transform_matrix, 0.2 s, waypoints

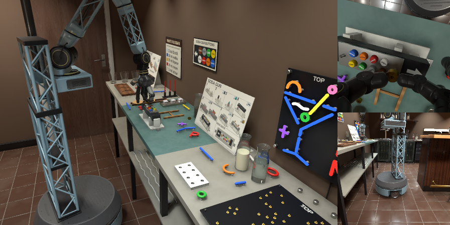R 475 -260 1023, 4 -15 -99, 6 99 -15, 14, tips 0 -22 158, 30 95 176, 0 16 160, -30 95 176. Base. Camera -291 -1566 1554, 54 76 -37, 81 -58 0
matrix: -0.998 0.057 0.041 0.475 0.050 0.988 -0.149 -0.260 -0.049 -0.146 -0.988 1.023; gripper: 0.014; thumb: 0.000 -0.022 0.158; index: 0.030 0.095 0.176; middle: 0.000 0.016 0.160; ring: -0.030 0.095 0.176
base: 0.000 0.000 0.000

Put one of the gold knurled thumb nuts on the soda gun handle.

matrix: -0.998 0.055 0.035 0.476 0.050 0.989 -0.141 -0.260 -0.042 -0.139 -0.989 1.015; gripper: 0.001; thumb: 0.000 -0.019 0.157; index: 0.030 0.094 0.176; middle: 0.000 0.009 0.156; ring: -0.030 0.094 0.176
